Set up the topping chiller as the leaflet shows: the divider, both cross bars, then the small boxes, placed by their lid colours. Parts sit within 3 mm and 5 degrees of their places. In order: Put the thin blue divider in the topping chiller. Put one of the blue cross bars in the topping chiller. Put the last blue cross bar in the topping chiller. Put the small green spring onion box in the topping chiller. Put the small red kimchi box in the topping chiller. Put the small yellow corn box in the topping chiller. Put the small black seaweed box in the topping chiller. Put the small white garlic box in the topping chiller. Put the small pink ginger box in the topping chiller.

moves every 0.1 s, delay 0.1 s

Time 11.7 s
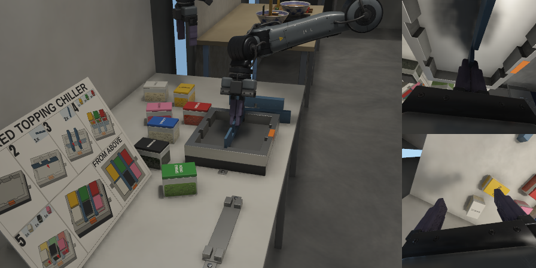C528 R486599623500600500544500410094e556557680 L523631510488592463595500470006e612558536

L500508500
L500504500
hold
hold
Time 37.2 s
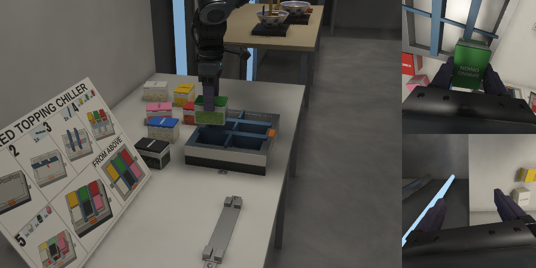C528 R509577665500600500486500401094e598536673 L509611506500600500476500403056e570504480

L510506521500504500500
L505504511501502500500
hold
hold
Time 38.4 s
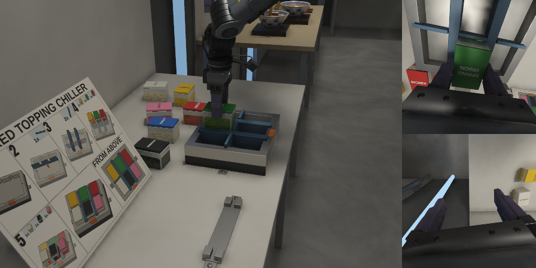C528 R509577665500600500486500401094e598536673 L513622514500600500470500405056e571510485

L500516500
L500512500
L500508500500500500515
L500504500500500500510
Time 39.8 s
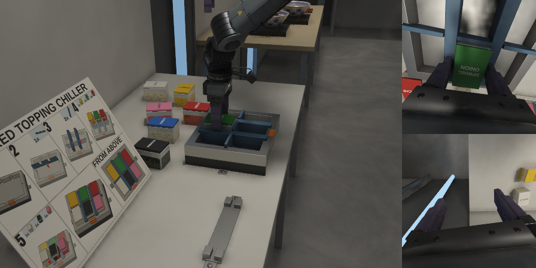C528 R509577665500600500486500401094e598536673 L513628514500600500470500405066e570513487

L487476529
L482485541500499500500
L480494546
L479500549
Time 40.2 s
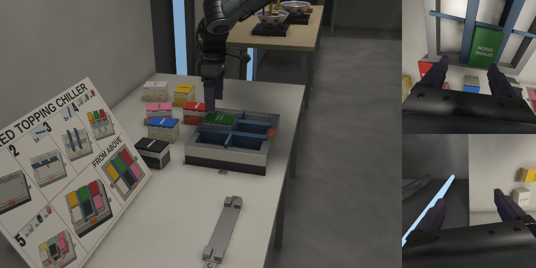C528 R508577664500600500486500401094e598536673 L508618525499600500471500404078e569515489

L478503548500499499500
L480508545
L482514540
L489518526
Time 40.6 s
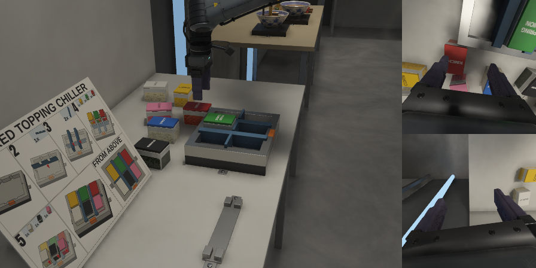C528 R508577665500600500486500401094e598536673 L498621549500600500472500404078e559531506

L494517512
L498510503
hold
L501500500
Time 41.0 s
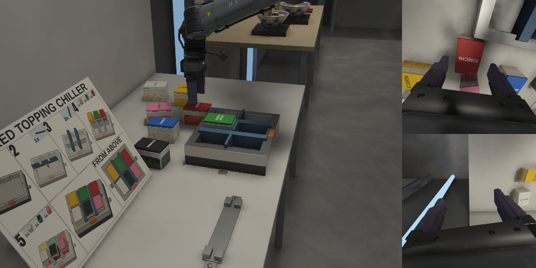C528 R508577664500600500486500401094e598536673 L495627554500600500472500404078e556532508

hold
hold
hold
L500514500
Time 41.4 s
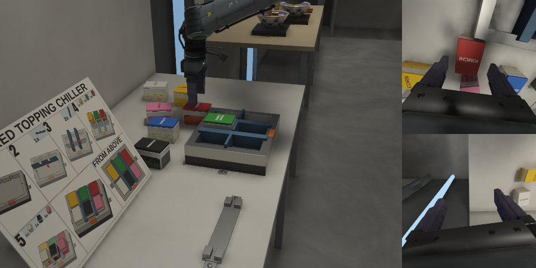C528 R508577665500600500486500401094e598536673 L496627554500600500472500404078e556532507

L500526500500500500460
L500526500500500500460
L499520500500500501460
L500511500
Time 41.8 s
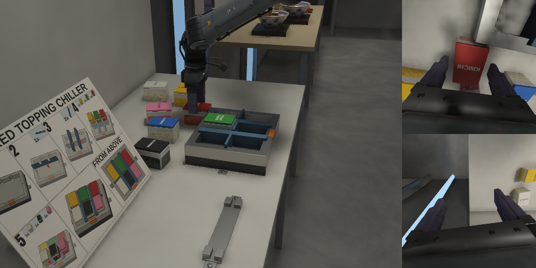C528 R508577665500600500486500401094e598536673 L496636554500600500472500404072e553533508

L500503500500500500460
L500500500500500500490
L500500500500500500490
L500500500500500500490
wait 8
L500489500
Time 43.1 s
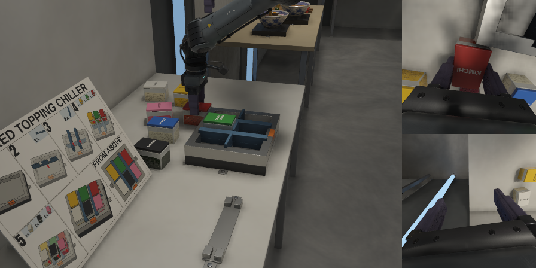C528 R508577664500600500486500401094e598536673 L496638554500600500472500404056e552533509

L500476500e506496495
L500463500e511496496
L502455499e516498501
L509455492e522498501
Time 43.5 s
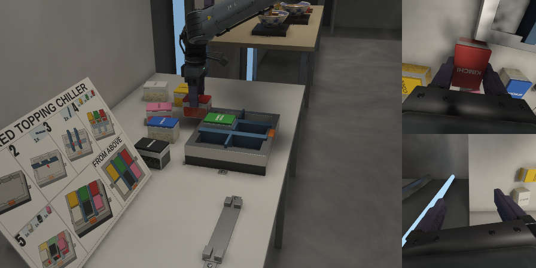C528 R508577664500600500486500401094e598536673 L496625554500600500472500404056e557532507

L518461483e525494497
L528474475e529484485
L535487469500501499500e530473472
L537497468
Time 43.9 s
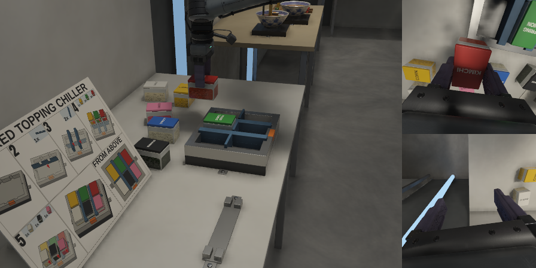C528 R508577665500600500486500401094e598536673 L505611546500600500472500404056e569524500

L533502471500501500500
L524506479
L515508486
L507505493
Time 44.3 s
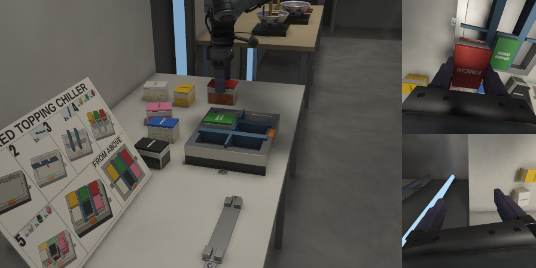C528 R509577664500600500486500401094e598536673 L517612534500600500470500404056e577513490

hold
hold
hold
L501507501
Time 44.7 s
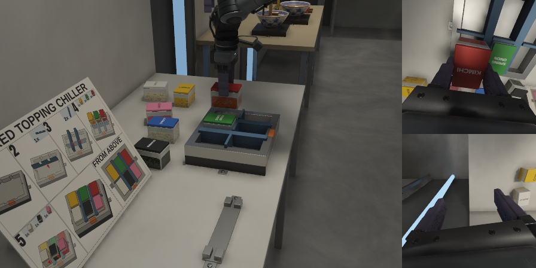C528 R508577665500600500486500401094e598536673 L519613533500600500470500404056e577512490

L501515501500501501500
L501517501
L500516500
L499517500
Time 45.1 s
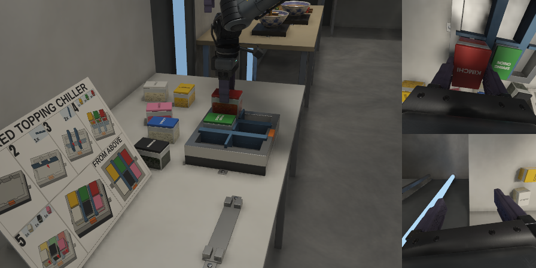C528 R509577664500600500486500401094e598536673 L519619533499600500470499405056e576513491

L500518500
L501517500
L500516500
L500512500
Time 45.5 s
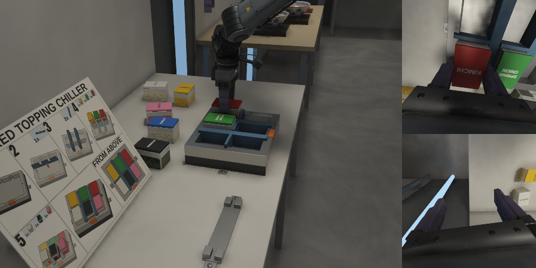C528 R508577664500600500486500401094e598536673 L519628533499600500470499405056e574517493

L500508500500500500514
L499504500500500500510
L500501500
hold
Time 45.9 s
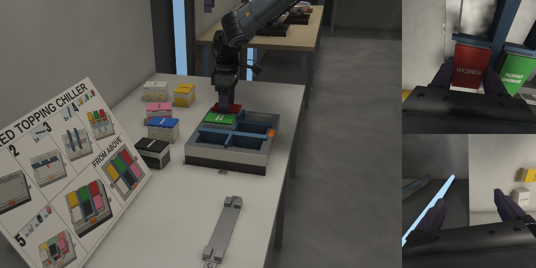C528 R508577664500600500486500401094e598536673 L519630533499600500470500405064e574518494

hold
hold
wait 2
L500488500
L499477501500501500512
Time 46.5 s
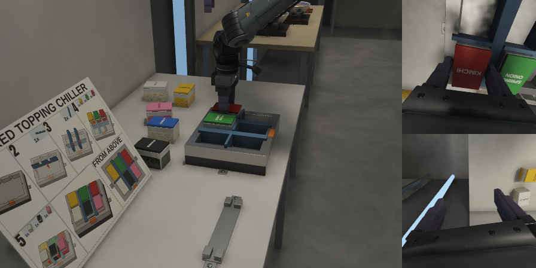C528 R508577665500600500486500401094e598536673 L519630533499600500470500405066e574517493

L495476508500506500500
L490480517500512500500
L486486523500516500500
L485492525500518499500
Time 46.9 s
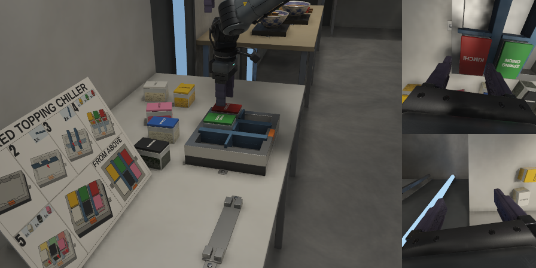C528 R509577664500600500486500401094e598536673 L517621537499600500461500408073e573516492

L485497526500518499500
L485498526500518500500
L486498525500518500500
L485499525500518500500
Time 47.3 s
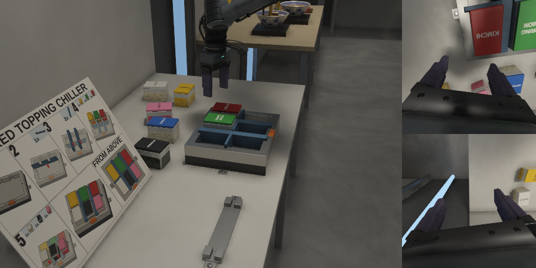C528 R509577664500600500486500401094e598536673 L510618550499600500434500424078e563524497

L485499525500518500500
L485499525500518500500
L486500525500518499500
L486500526500518499500
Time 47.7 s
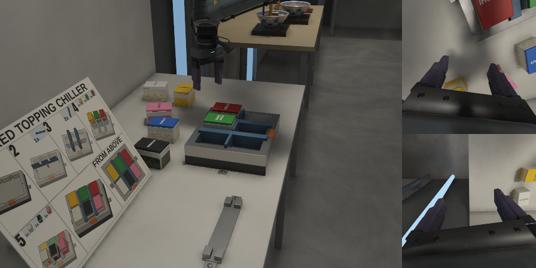C528 R509577665500600500486500401094e598536673 L504618559499600500418499443078e556529502

L485500526500518500500
L485501525500518500500
L485501525500518500500
L486501525500518500500
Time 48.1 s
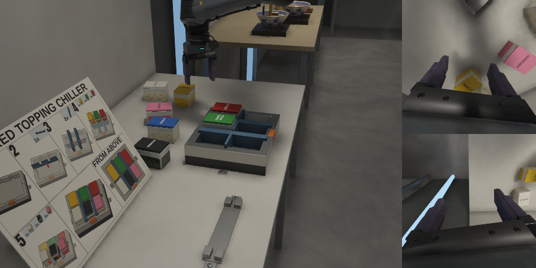C528 R508577664500600500486500401094e598536673 L497618572500600500404500471078e544535513

L486502525500518500500
L485503525500518500500
L485504525500518500500
L486506525500517500500
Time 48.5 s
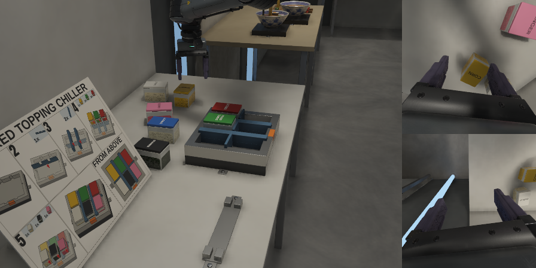C528 R508577665500600500486500401094e598536673 L490619583500600500400500499078e533537521

L487508524500517500500
L487510522500516500500
L490513516500511500500
L494514510500507500500
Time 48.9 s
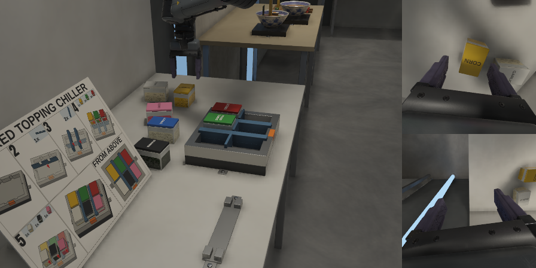C528 R508577665500600500486500401094e598536673 L485624594500600499403500523078e523537528

L498509504
hold
hold
hold
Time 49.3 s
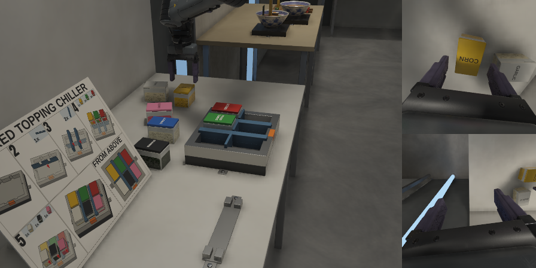C528 R508577664500600500486500401094e598536673 L484627595500600499404500528078e521537529

L500513500
L500526500501500500460
L500526500501500500460
L499519500500500500460
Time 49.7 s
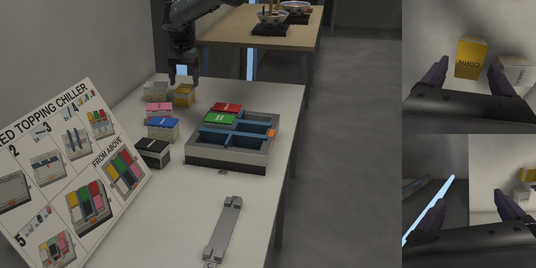C528 R509577665500600500486500401094e598536673 L484634595500600500404500527078e519536531

L500510500
L500503500500500501460
L500500500500500501460
L500500500500500500490
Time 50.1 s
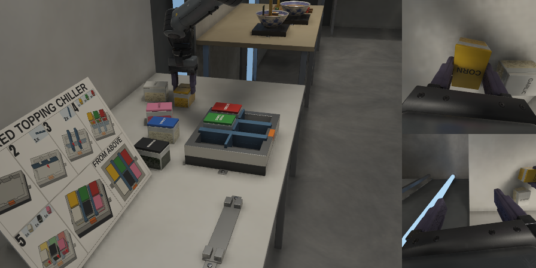C528 R508577664500600500486500401094e598536673 L483638595500600500404500527056e519536531

L500500500500500500490
L500500500500500500490
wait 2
L500488500
L500475498500499500500
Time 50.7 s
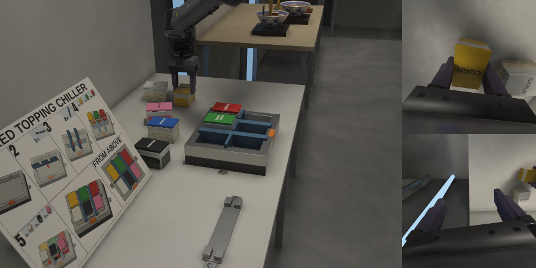C528 R508577665500600500486500401094e598536673 L484637595500600500404500527056e519536531

L497465488500495500500
L494460477500491499500
L492463466500487499500
L491471458499484500500
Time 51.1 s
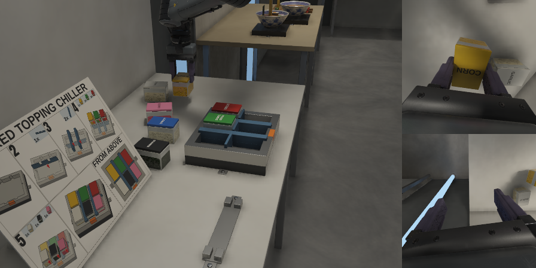C528 R509577664500600500486500401094e598536673 L482623590500600500402500520056e523536526

L493480454499482500500
L495485453500481500500
L497490454500481500500
L499493455500481499500
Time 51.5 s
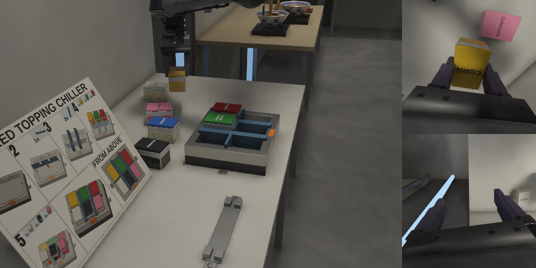C528 R508577664500600500486500401094e598536673 L479612569499600500400499490056e532534514

L501495456500482499500
L503496457500482500500
L506497457499481500500
L508498457499481500500
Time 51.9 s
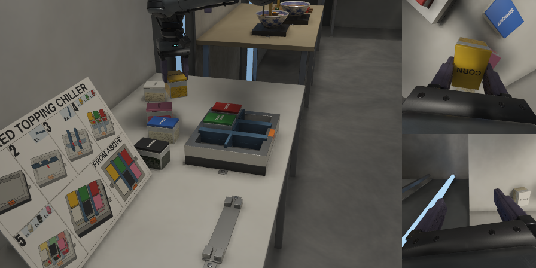C528 R509577664500600500486500401094e598536673 L479610549500600500407500463056e539530504

L510498458500482500500
L513499459500482500500
L515499460500482500500
L517499461500482500500
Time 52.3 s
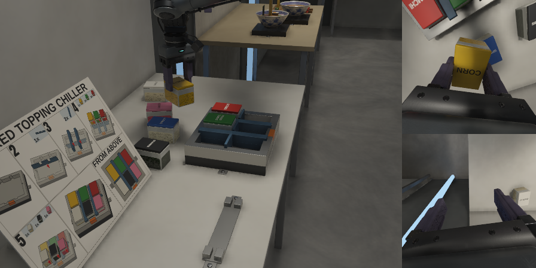C528 R508577664500600500486500401094e598536673 L484610531500600500422500438056e549524494

L519499460500481500500
L521499461500481500500
L524500462500482500500
L526501462499482500500e532484493
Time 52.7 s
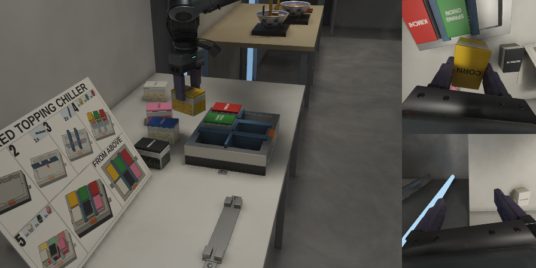C528 R508577664500600500486500401094e598536673 L492610515500600500440500420056e558518489

L528503464499482500500
L527505468500484500500
L521507475500488500500
L514508484500492500500
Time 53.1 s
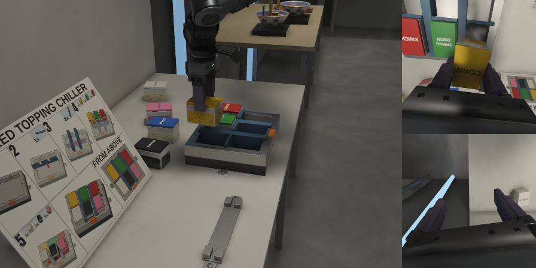C528 R509577664500600500486500401094e598536673 L504611498500600500465500406056e573510486

L507506493499496500500
hold
L500500500500500500500
hold
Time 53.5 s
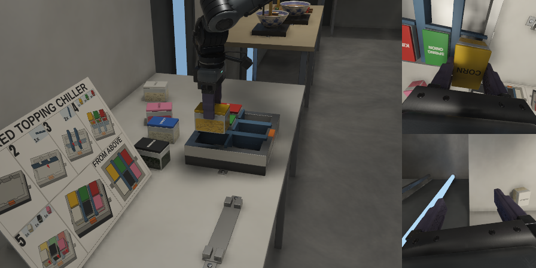C528 R508577665500600500486500401094e598536673 L507613495500600500470500405056e574510487

hold
L500507500
L499514500500500501500
L499517500
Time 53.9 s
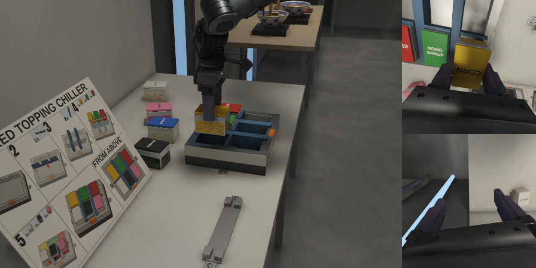C528 R508577665500600500486500401094e598536673 L507617495500600500470500405056e574511488

L500516500
L500517500
L500518501
L500517501
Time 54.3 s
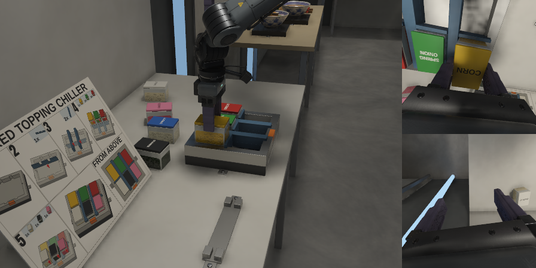C528 R508577664500600500486500401094e598536673 L507623495499600500470500405056e572514489

L500516500500500500500
L500512499
L500508500500500500514
L500504500500500500510
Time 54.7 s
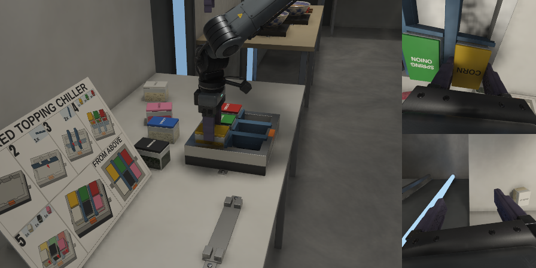C528 R508577664500600500486500401094e598536673 L507630495500600500470500405056e570517492

hold
hold
hold
hold
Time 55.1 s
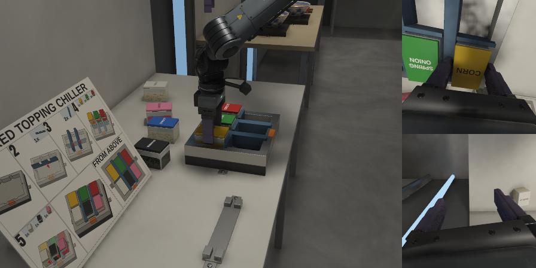C528 R508577665500600500486500401094e598536673 L507630495500600500470500405066e570517492

hold
hold
L500488500
L498477500500500500505
L485473498500501500500
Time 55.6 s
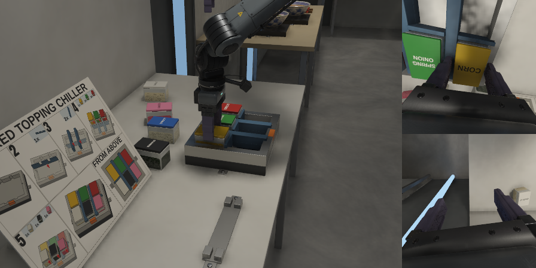C528 R509577665500600500486500401094e598536673 L507627495499600500470500405066e571516491

L469475496500502500500
L455483495500503500500
L451493494500503499500
L448499494500503499500
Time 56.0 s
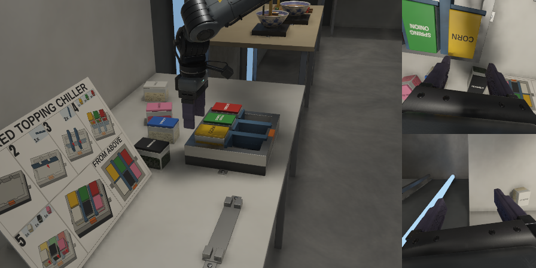C528 R509577664500600500486500401094e598536673 L489618493500600500467500406071e558518489

L448503494500503500500
L452508495500502500500
L459514496500502500500
L473517497
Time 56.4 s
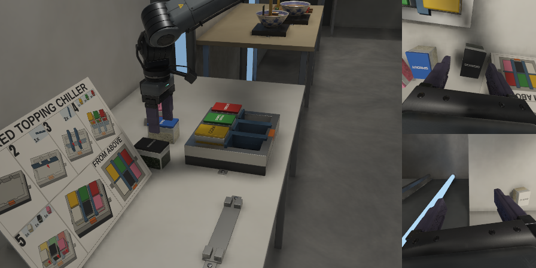C528 R508577664500600500486500401094e598535673 L468622491500600500463500407071e537522493

L487517499500501500500
L496511499
hold
hold
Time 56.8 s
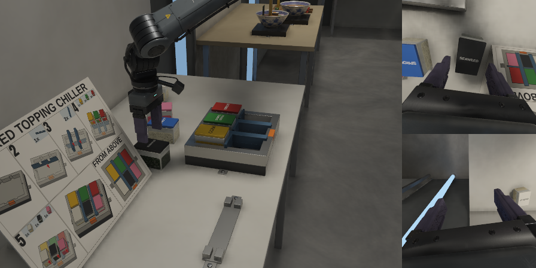C528 R508577665500600500486500401094e598536673 L464626491500600500462500407071e532523496

hold
L501514501
L501527501500500500460
L501528502500500500460
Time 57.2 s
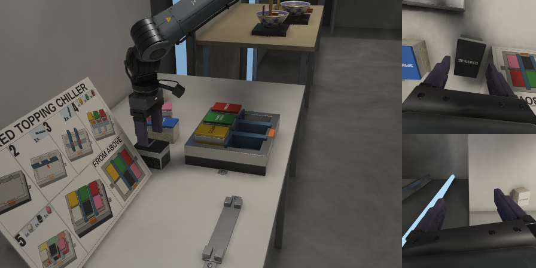C528 R508577664500600500486500401094e598535673 L465631490500600500462500407071e531523496

L500520500499500500460
L499511499499500501460
L500504500500500501460
L501504500500500500490
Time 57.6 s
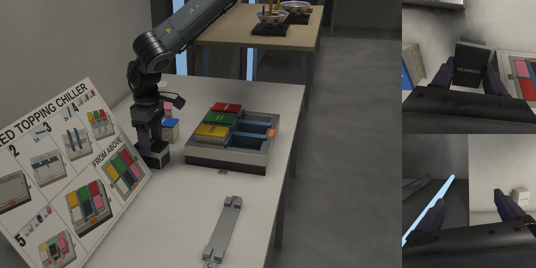C528 R508577664500600500486500401094e598535673 L465637491500600500462500407056e527525500

L501504500500500500490
L501504500500500501490
hold
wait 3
L501491500
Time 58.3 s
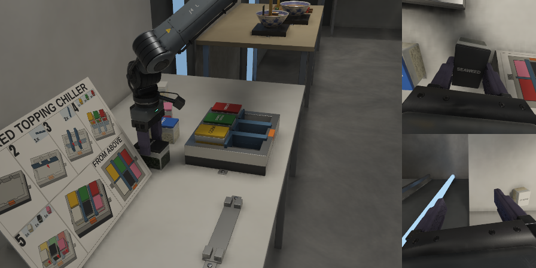C528 R508577664500600500486500401094e598535673 L465637491500600500462500407056e527525500

L503476501
L507461500500499500500
L513454502
L524455506
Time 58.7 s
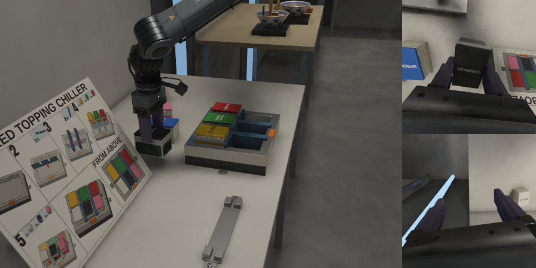C528 R508577664500600500486500401094e598536673 L467625491499600500463499407056e534523495

L534462508500499499500e539490486
L543472510e544491490
L548480512501498500500
L551487512501498500500
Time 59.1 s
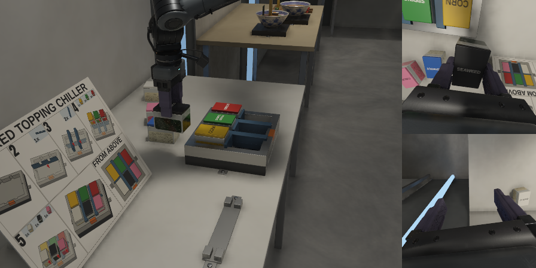C528 R508577665500600500486500401094e598536673 L486609496499600500465500406056e557517488

L551493512500498499500
L551498513
L552500513500498500500
L553501513
